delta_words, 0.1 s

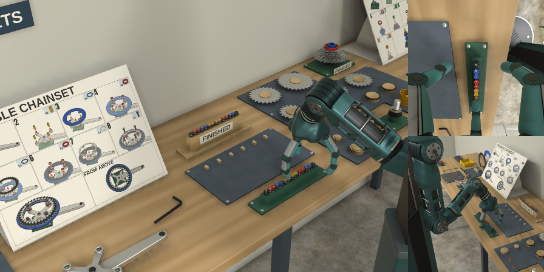R 226 795 1038, -2 100 0, 16 0 -99, 106, tips 0 -61 153, 53 31 153, -53 31 151. Base. Camera 843, -2 56 83, 100 3 0

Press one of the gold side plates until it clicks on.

R right 1 down 17 tipright 1 open 1t500500500i500500500m500500501 B500500500
